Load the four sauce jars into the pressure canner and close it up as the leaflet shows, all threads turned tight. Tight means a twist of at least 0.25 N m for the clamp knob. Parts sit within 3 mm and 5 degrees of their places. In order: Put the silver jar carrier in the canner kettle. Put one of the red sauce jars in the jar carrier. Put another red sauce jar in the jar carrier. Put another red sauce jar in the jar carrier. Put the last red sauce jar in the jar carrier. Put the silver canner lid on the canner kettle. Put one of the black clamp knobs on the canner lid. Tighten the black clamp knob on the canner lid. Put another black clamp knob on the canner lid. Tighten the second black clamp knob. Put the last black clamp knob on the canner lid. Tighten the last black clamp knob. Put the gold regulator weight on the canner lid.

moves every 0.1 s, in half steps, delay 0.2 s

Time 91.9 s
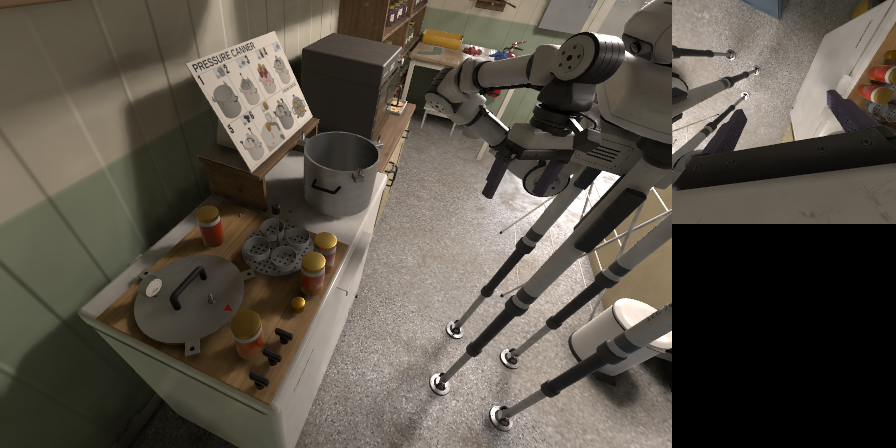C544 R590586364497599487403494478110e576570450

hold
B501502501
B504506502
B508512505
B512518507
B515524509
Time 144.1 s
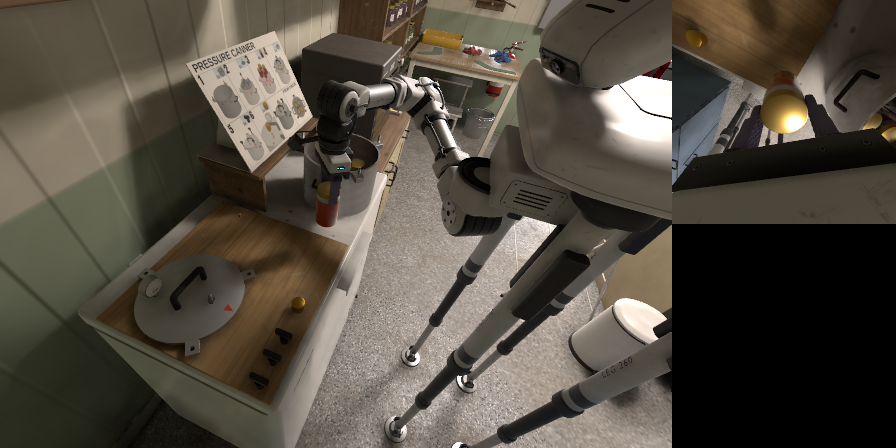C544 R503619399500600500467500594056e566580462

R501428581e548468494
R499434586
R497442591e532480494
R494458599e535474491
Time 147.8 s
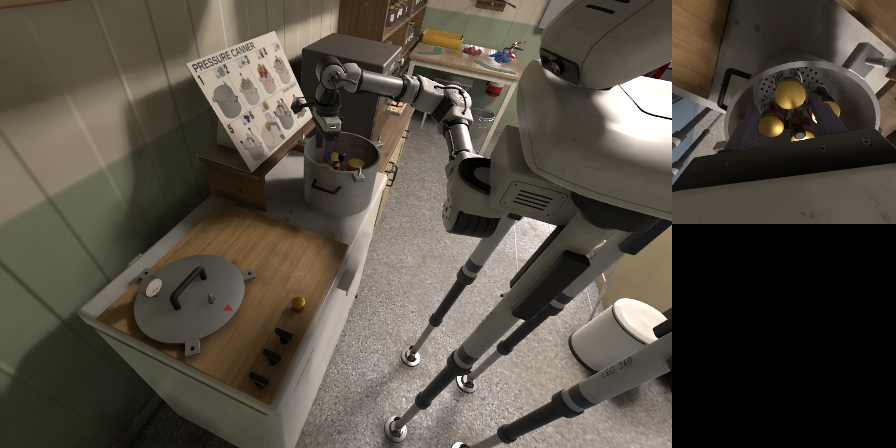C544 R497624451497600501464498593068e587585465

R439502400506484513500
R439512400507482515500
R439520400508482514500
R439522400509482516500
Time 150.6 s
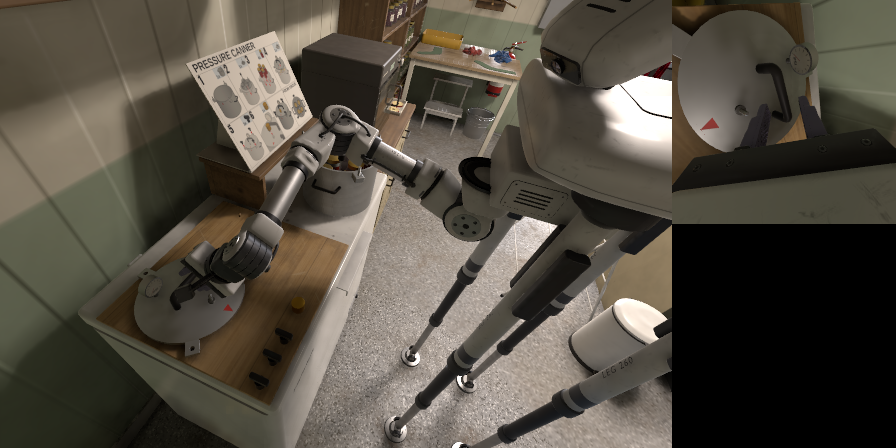C544 R430649348435572525433431526040e505585413

R475526509
hold
hold
R502498499500500500460
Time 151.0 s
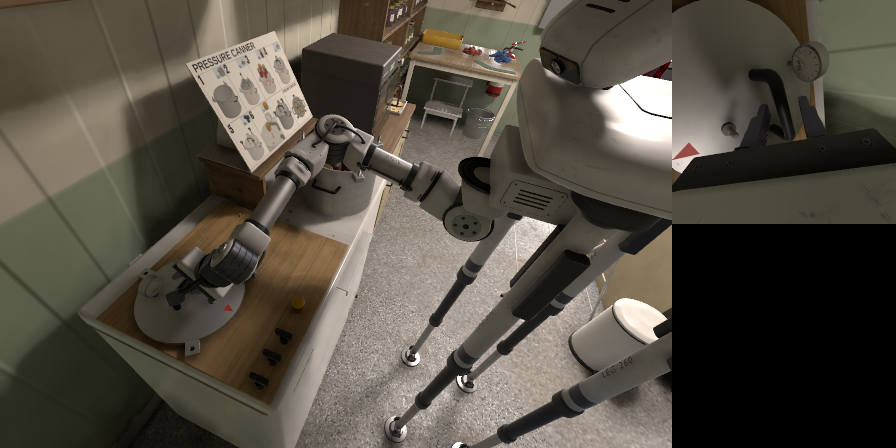C544 R423656351435572525433431526040e503590413

R500500500
R500500500
hold
hold
hold
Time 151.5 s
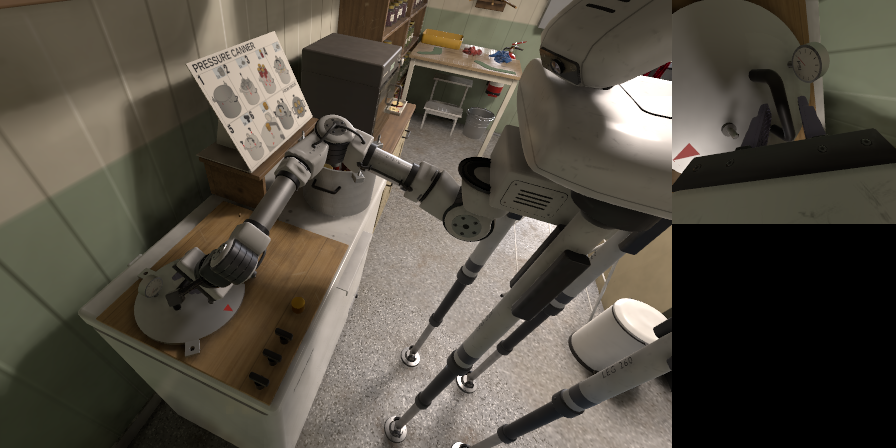C544 R423656350435572525433431526030e503590413

hold
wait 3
R500478500
R503456503
R524426520
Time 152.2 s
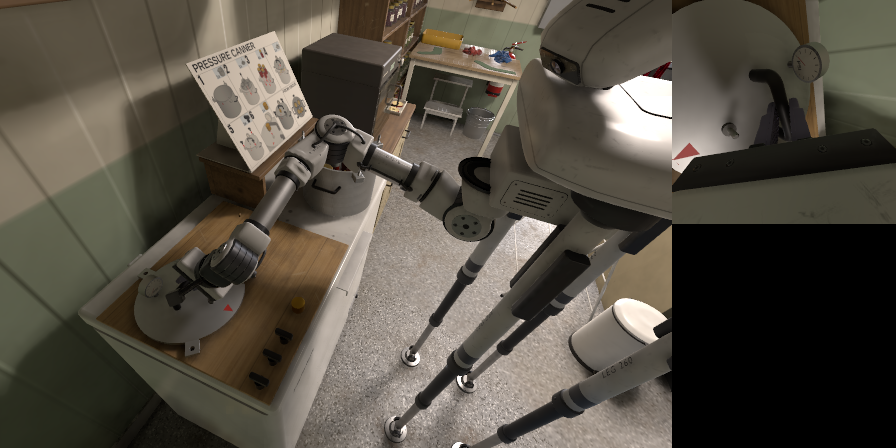C544 R424656351436572525433431526016e503590413

R553412540
R574408556e551464574
R579420563e555484583
R579430567e561488582
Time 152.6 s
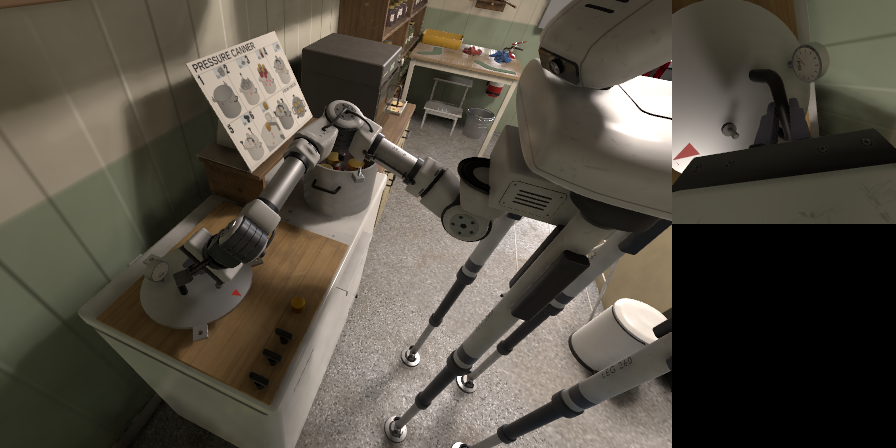C544 R430644356436573525432431526016e507583418

R576436571e563500581
R575436574e569502579
R574436576e578492575
R571438580e589482570
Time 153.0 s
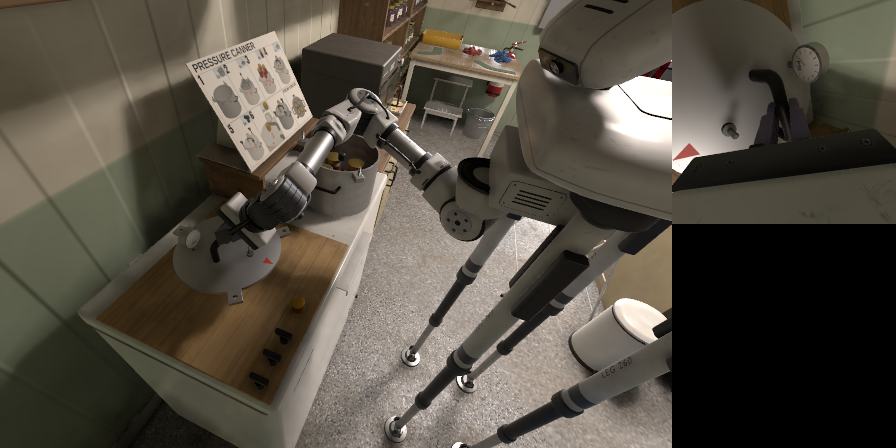C544 R446631369436573525432431526016e520582435

R569438580e598482565
R568440583e602490561
R567440584e607496557
R565440585501500502500e612502553
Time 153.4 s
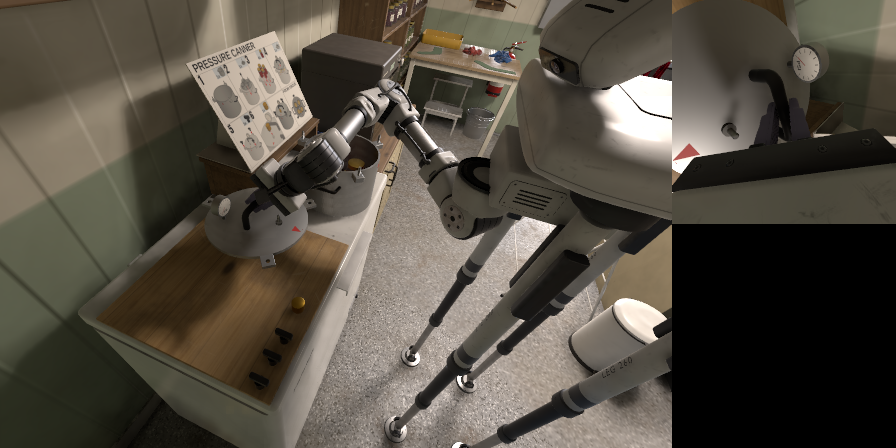C544 R461620386436573525432431526016e538580450

R564440587
R562440588
R562442588
R563444590e618520523
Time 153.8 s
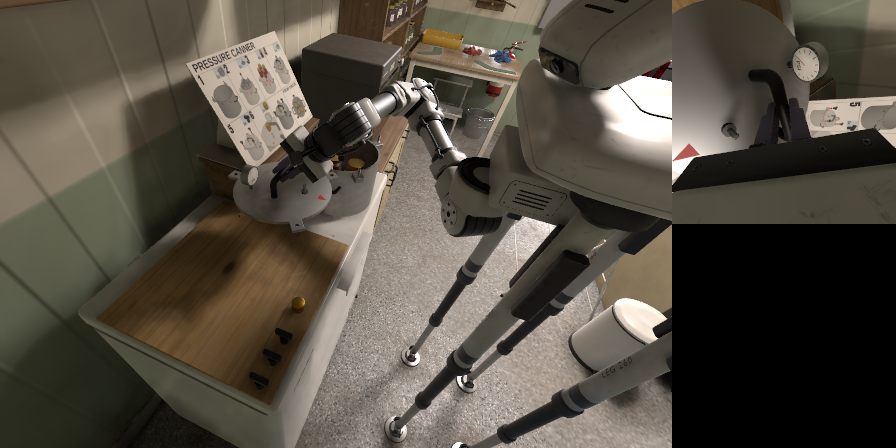C544 R474609403436573524432432526016e560581461

R565448591e621522515
R564454594e614532510
R563460596e602546507
R563470599e597554502
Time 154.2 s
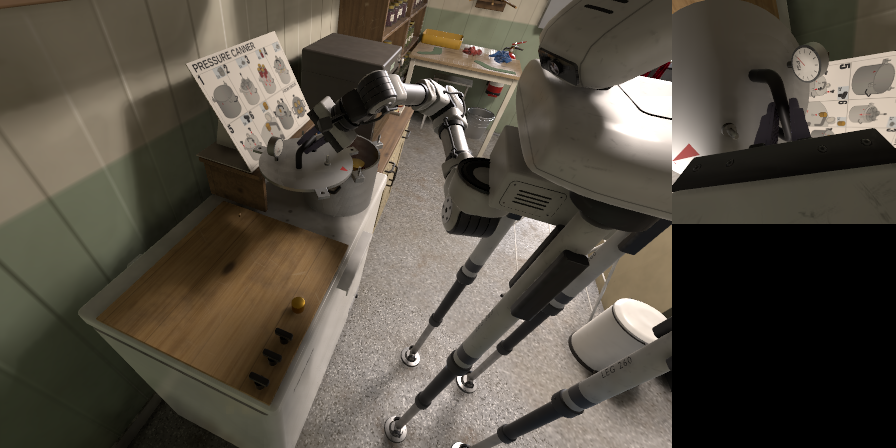C544 R487600421436573524432431526016e584585465

R563482601e592560495
R562496602e590564490
R560506602
R557516602
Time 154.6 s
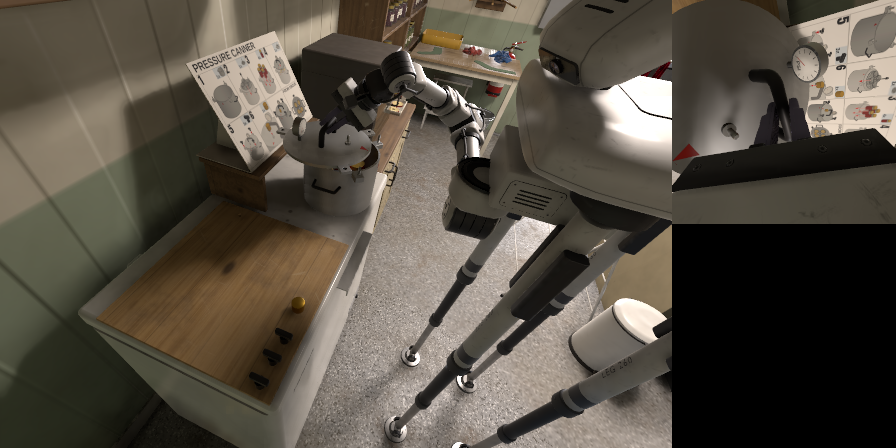C544 R499597442436573524432431526016e604596466

R553520592
R535510559
hold
hold
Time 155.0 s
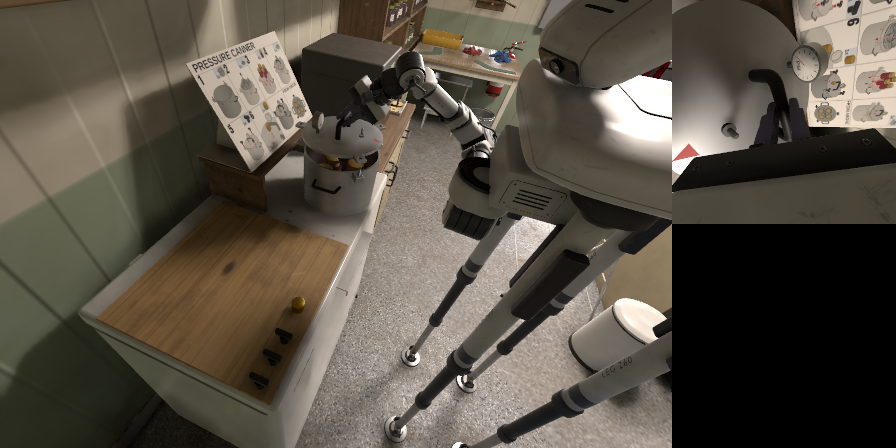C544 R510602461436572525432431526016e619611462

R501490497
R502494499
R502502499
R499512498501498502500
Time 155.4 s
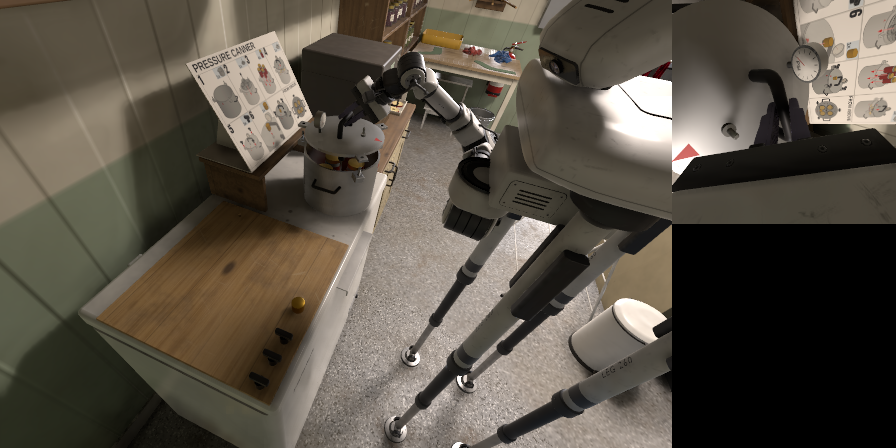C544 R511602462436573525432431526016e620612461

R499516498
R501516497
R504516498
R504518498
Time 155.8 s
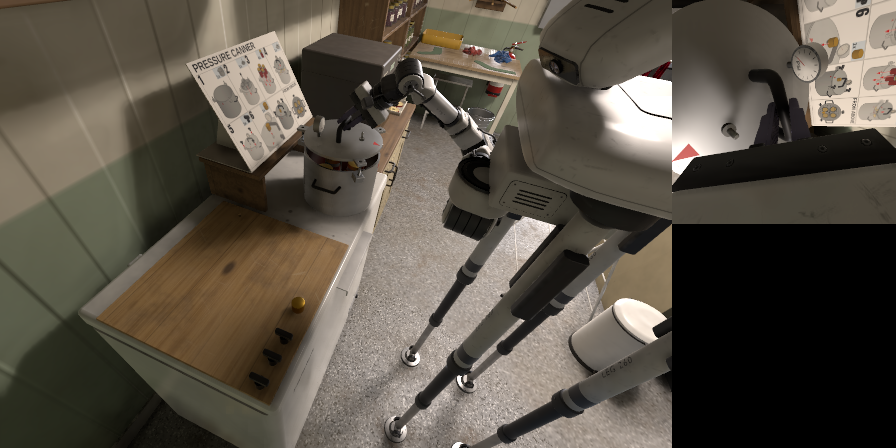C544 R510606462435572524432431525016e621615461

R502522499
R501528502
R501526502
R504518500501502502524
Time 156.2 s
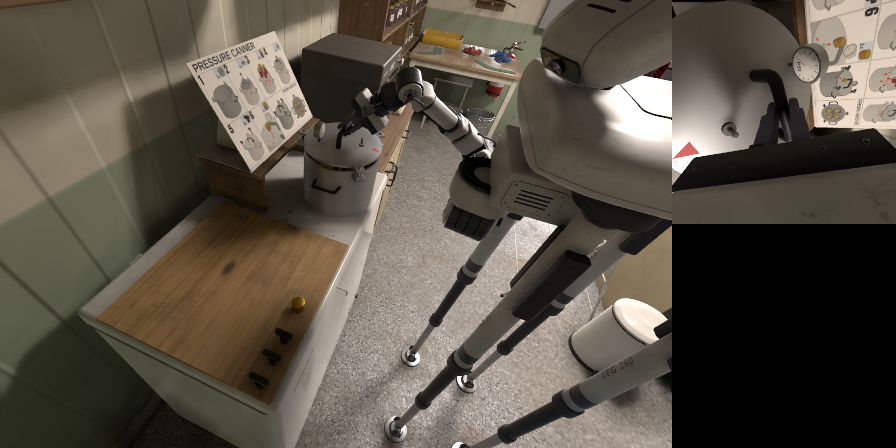C544 R510611462435572525432431525016e622619460

R504510498
hold
hold
hold
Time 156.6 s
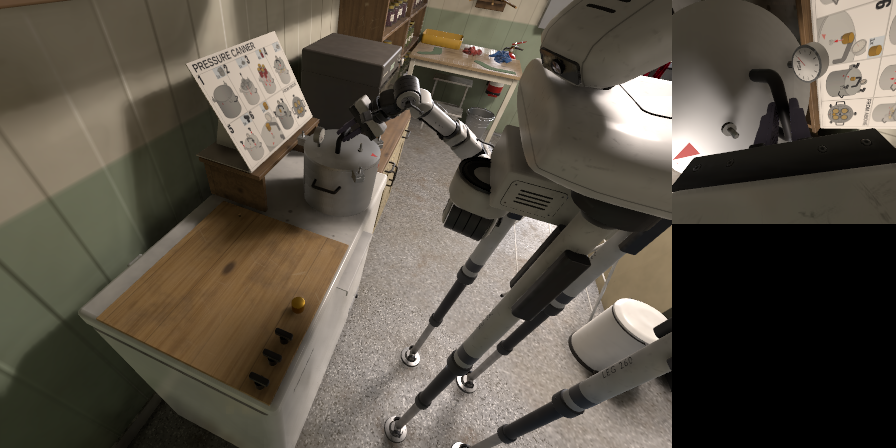C544 R511615462435571525433430526016e623623459

hold
R500502500
hold
hold
